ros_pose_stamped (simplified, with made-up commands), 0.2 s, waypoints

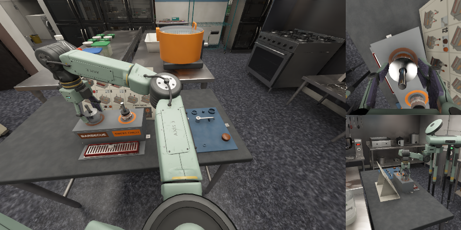R 508 500 957, 0 0 -100, 100 7 0, 69. Base. Camera 234 25 1335, 69 22 -69, 30 -95 0
pose: {position: {x: 0.5080, y: 0.5001, z: 0.9575}, orientation: {x: -0.682, y: -0.731, z: 0.000, w: 0.001}}
gripper: {position: 0.0693}
base: {forward: 0.0000, left: 0.0000, turn_left: 0.000}

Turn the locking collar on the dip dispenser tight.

pose: {position: {x: 0.5080, y: 0.5001, z: 0.9565}, orientation: {x: -0.563, y: -0.826, z: 0.000, w: 0.001}}
